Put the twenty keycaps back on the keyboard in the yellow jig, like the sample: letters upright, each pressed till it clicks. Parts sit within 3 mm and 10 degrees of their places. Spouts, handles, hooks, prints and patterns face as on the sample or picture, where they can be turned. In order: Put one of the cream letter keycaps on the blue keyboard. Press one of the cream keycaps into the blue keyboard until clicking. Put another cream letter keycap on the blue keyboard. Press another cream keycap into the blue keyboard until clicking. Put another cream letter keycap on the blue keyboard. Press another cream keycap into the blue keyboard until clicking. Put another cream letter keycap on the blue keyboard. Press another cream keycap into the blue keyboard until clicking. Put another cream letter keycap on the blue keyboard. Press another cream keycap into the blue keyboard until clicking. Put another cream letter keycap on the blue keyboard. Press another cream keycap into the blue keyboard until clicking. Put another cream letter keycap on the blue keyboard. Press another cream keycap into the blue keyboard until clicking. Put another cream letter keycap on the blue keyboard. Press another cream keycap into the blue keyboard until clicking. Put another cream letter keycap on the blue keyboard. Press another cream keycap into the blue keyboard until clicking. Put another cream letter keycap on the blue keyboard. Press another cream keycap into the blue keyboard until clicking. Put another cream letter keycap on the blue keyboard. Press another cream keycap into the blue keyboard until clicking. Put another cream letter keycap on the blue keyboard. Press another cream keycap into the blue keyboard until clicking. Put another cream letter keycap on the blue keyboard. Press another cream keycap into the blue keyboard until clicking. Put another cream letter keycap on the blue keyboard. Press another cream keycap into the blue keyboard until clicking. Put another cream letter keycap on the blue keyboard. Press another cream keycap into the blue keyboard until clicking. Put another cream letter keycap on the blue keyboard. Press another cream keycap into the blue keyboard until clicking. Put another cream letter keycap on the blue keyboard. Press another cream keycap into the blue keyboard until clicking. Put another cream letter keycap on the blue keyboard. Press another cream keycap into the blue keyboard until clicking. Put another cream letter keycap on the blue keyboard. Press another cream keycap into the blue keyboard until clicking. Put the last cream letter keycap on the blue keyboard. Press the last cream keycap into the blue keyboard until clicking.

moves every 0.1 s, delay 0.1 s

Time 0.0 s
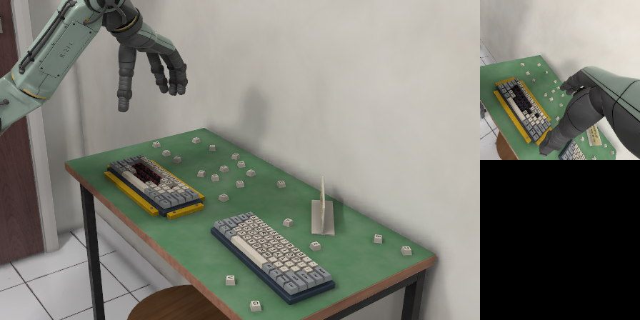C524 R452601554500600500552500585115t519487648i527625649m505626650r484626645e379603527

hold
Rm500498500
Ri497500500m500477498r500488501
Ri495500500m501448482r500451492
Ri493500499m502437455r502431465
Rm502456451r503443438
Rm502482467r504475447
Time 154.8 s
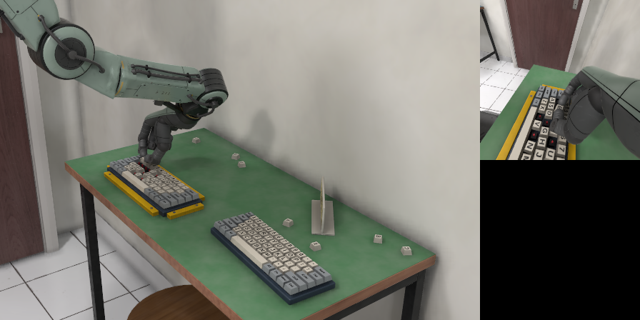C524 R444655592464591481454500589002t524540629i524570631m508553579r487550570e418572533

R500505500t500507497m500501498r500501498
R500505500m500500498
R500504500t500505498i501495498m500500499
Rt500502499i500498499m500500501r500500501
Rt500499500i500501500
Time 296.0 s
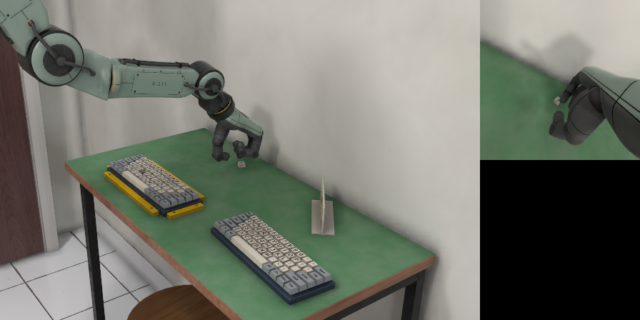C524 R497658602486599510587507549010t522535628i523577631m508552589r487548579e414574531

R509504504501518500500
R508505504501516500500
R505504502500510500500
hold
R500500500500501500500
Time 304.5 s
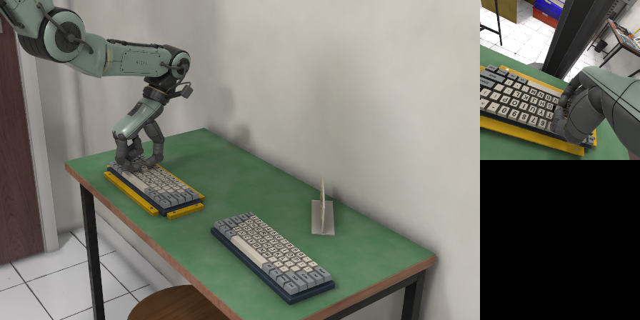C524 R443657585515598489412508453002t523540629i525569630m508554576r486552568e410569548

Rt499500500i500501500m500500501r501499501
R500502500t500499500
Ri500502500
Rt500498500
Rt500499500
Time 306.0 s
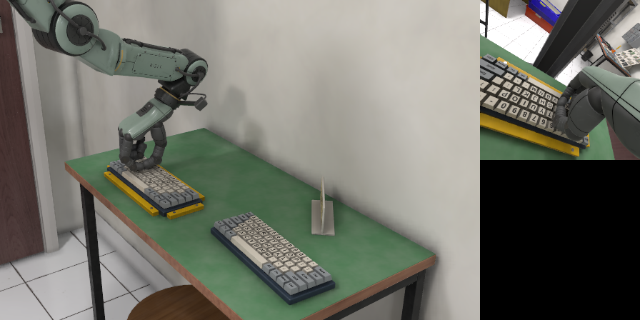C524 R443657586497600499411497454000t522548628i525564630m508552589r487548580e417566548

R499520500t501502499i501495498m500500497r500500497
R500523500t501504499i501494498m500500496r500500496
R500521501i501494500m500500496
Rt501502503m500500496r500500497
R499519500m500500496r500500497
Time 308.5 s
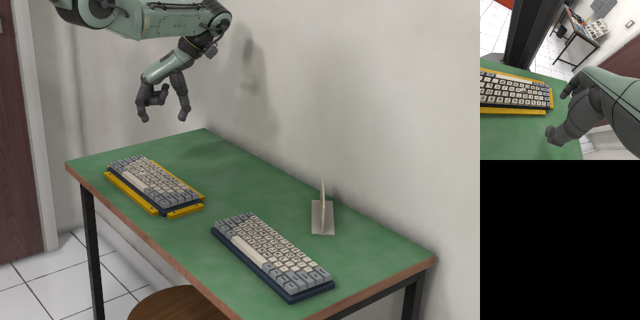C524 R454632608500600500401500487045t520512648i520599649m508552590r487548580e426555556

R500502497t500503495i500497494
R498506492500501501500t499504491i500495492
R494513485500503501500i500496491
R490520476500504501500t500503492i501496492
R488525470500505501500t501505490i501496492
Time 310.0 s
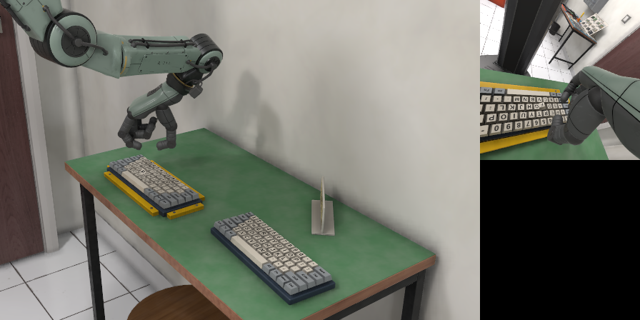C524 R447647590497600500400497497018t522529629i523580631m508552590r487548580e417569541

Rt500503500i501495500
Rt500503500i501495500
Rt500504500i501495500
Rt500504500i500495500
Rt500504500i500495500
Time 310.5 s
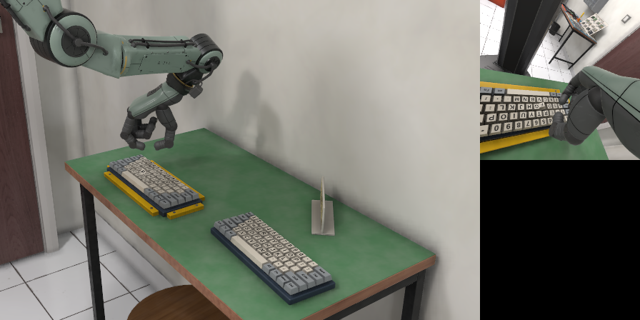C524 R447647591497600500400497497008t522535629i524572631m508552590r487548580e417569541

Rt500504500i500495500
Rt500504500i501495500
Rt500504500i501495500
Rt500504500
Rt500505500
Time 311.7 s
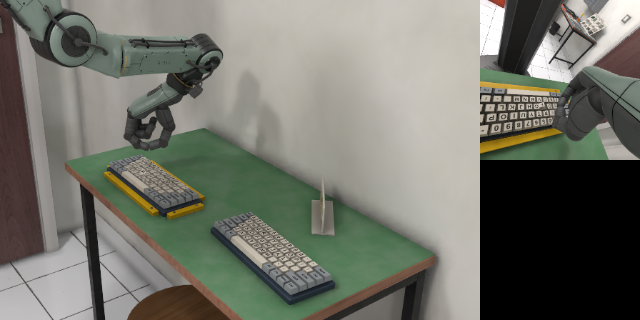C524 R447647591497600500400497497000t522547629i525563631m508552589r487548579e417569541

R497509491500502500500m500500496r500500497
R492520480499504500500m500500497r500501497
R491523478499503501500m500500497
R494518485500502501500
R497512493
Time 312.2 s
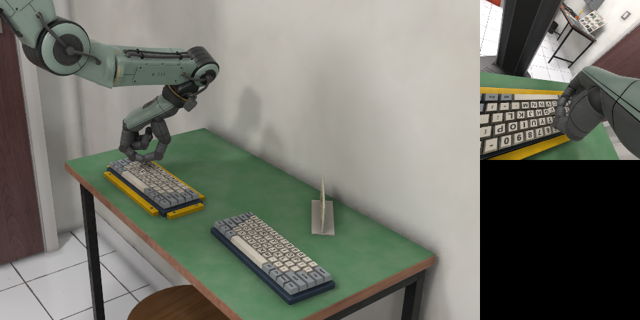C524 R444653584496600500400496501000t522547629i525562631m508552583r487549574e414572536

R499507500
R500504503
R500502503r500500499
R501500503
R500500503
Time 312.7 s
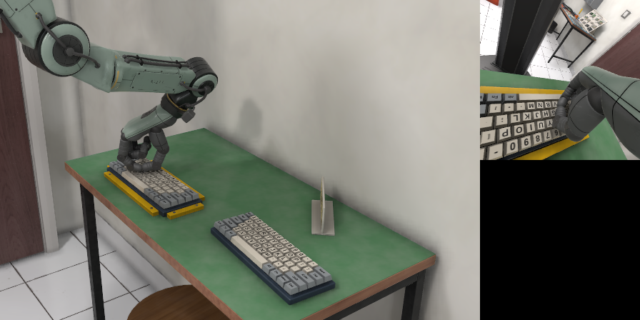C524 R443657583496600500400496502000t522547629i525562631m508552582r487549574e415572536

R500501504i500499499
R500501504
R500500503
R500500502t500501499
R500500502
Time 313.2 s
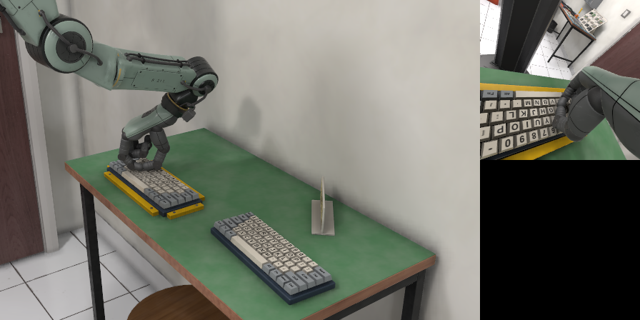C524 R443658585496600500400496502000t522547628i525563630m508552582r487549573e416571538

R500500502
R501499502
R501497501
R500495501
R500494502
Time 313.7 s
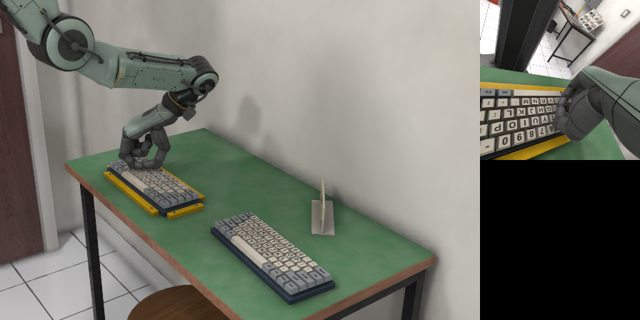C524 R444657586496600500400496502000t522547628i525563630m508552582r487549573e416570539

R502494506
R505495510
R505497509
hold
hold
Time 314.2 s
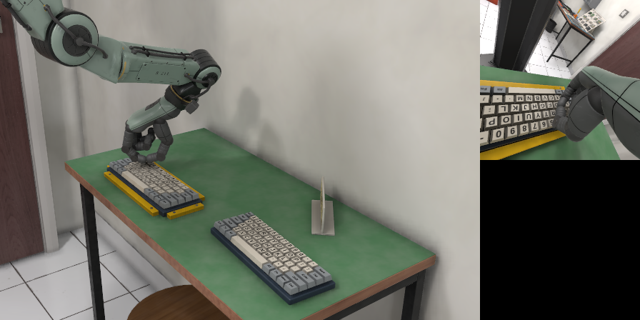C524 R445655590496600500400496502000t522547628i525563630m508552582r487549573e418568541

hold
Rt500502499i500498499
hold
R499501497t501502499
R497501493
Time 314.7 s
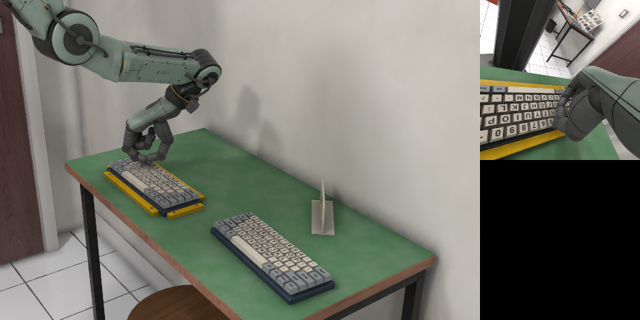C524 R445654590496600500400496502000t522547628i525562630m508552582r487549573e418568541

R496503490500500501500
R496506491
R497508494500501501500
R500507498
R501508500500502500500
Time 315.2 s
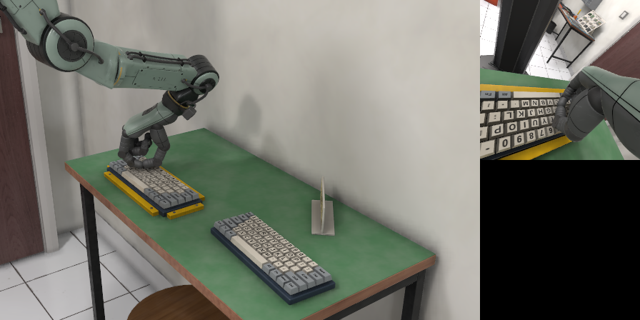C524 R443657586495600500400495502000t522547628i525562630m508552582r487549573e416570538

R500513500500505500500
R499518499500505500500i500498500
R499524498t500504500i500496500
R499525498t501505500i501495500m500501497r499501498
Rm500500496r499501497
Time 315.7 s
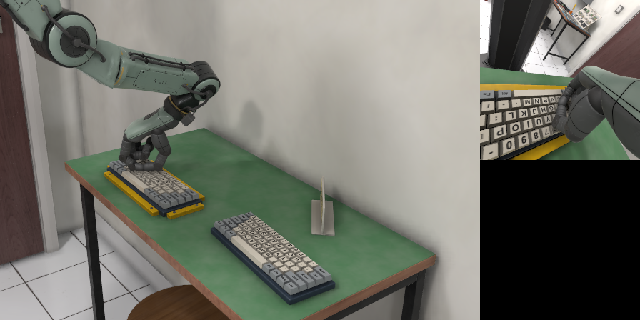C524 R444659586495600501400495508000t522548625i526563627m508552582r487549573e419568540

R498524498r500501497
R498524498500500501500m500501497r500501497
hold
Rm500501498
R498514498t500502502i500497502m500500501r500500501
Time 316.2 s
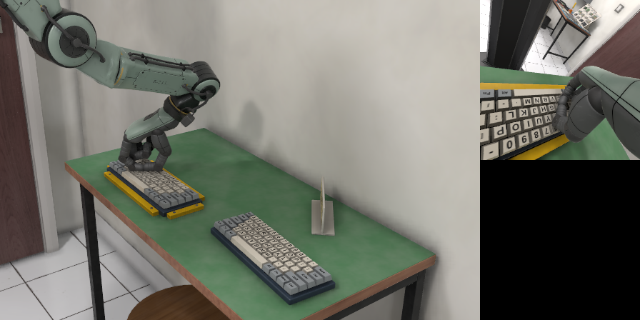C524 R444660586495600501401495509000t523548624i526563626m508554577r486551568e419569539

R498501498t500495504i499505504m500499506r500498506
R499490499t500489504i498513504m500501509r500500508
R500484500500501501500t500487503i498514503m500499510r500499507
R503481501500502500500t500498501i499502501m499500507r500499506
R507478504500505499500t499500500i499500500m500499504
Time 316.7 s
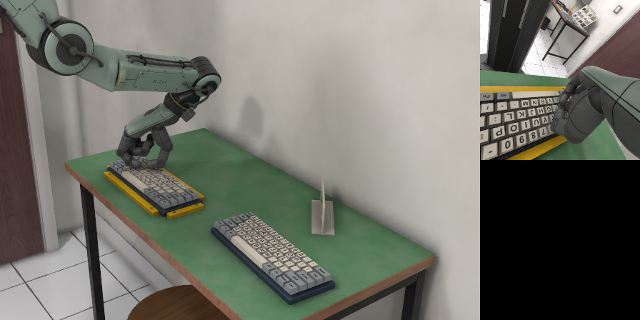C524 R444656586495600501401495509006t523539629i525574630m508553586r486550576e415572536

R513473509500508498500t500498500i499503500r500499502
R518469512499511498500t500492501i499508500
R520467512499513498500t500490502i499510500
R518470512500512498500t500489501i499510500
R514475510500510499500t499489502i498510502
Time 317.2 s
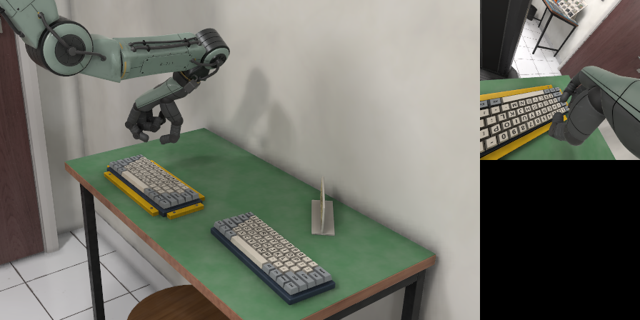C524 R452640591498600500403498526016t522532630i523581631m508552590r486548580e417571535

R511482507499507499500t496489507i497510508
R508489505499505499500t496490512i498507511
R504496502t498490514i498510515
Rt503493511
Rt503497506
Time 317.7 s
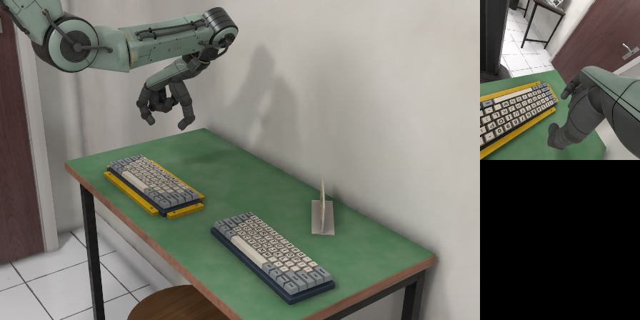C524 R457632594500600500407500538042t518514643i519598645m508552590r486548580e419570536

Rt502499502
Rt501500500
hold
Rt498500500
R500500500
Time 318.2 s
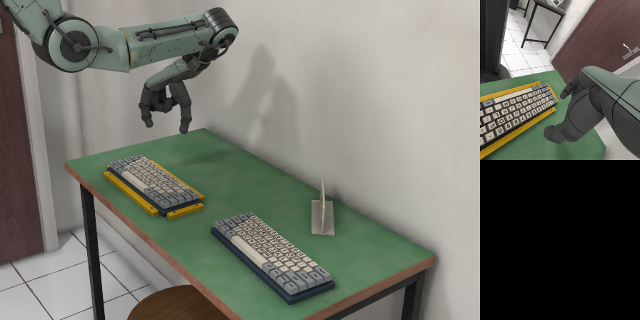C524 R457632594500600500407500537047t522511649i519602649m508552590r486548580e419570536

Rt498500500
hold
hold
hold
hold
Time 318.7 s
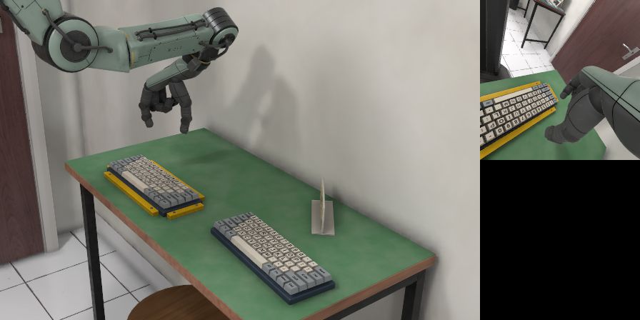C524 R457632594500600500407500537047t520511649i519602649m508552590r486548580e419570536

hold
hold
hold
hold
hold
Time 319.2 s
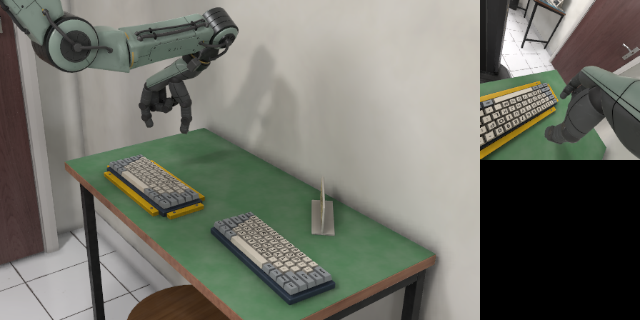C524 R457632594500600500407500537047t520511649i519602649m508552590r486548580e419570536

done
